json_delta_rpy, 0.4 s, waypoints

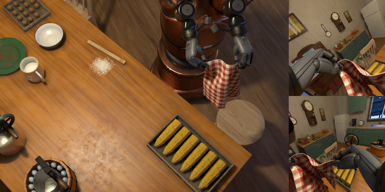R 521 -55 1254, 46 68 -56, 84 -55 2, 0, tips 13 37 105, 19 42 105, 4 39 106, -11 38 102. L 543 61 1277, 46 -10 -88, -80 -46 -37, 0, tips 13 -36 103, 17 -47 105, 4 -48 104, -10 -46 101. Camera 1134 -296 2418, -39 0 -92, 3 100 -1

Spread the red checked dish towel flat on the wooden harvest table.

{"right": {"position": {"x": -8.0, "y": 4.6, "z": 21.5}, "rotation": {"roll": -8.3, "pitch": 2.9, "yaw": 3.9}, "thumb": {"thumb_x": 1.1, "thumb_y": 14.3, "thumb_z": -5.8}, "index": {"index_x": -2.2, "index_y": -10.1, "index_z": -4.3}, "middle": {"middle_x": 0.1, "middle_y": -4.3, "middle_z": -2.1}, "ring": {"ring_x": 0.0, "ring_y": 0.2, "ring_z": 0.0}}, "left": {"position": {"x": -7.7, "y": 4.4, "z": 1.3}, "rotation": {"roll": -6.4, "pitch": -1.4, "yaw": -14.8}, "thumb": {"thumb_x": 1.7, "thumb_y": -9.6, "thumb_z": -3.8}, "index": {"index_x": -0.5, "index_y": 7.5, "index_z": -2.9}, "middle": {"middle_x": 0.0, "middle_y": 0.9, "middle_z": -0.3}, "ring": {"ring_x": 0.0, "ring_y": 0.2, "ring_z": -0.1}}}
